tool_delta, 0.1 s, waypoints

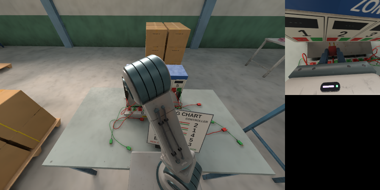R -22 535 581, 21 80 56, 97 -23 -3, 26. Base. Camera 766, 0 70 71, 100 0 0

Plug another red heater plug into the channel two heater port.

R507501504503502500474 B500500500
